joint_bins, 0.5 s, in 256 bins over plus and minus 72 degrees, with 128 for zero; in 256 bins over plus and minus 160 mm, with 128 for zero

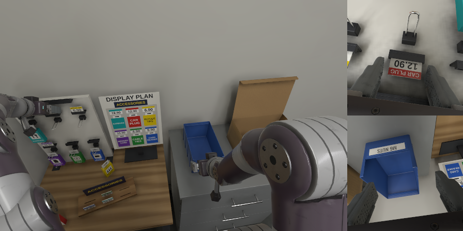R joints 0 -15 40 137 0 -19 0, 370 -187 1049, 61 0 -80, 0 100 0, 94. L joints 31 49 -11 76 -136 -35 116, 650 444 1161, 70 -4 -71, 5 100 -1, 67. Torso joints 768. Base. Camera 24 -11 1649, 73 -10 -68, -14 -99 0

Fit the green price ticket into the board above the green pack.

128 128 128 128 128 128 128 255 129 121 129 135 130 128 124 180 128 128 128 128
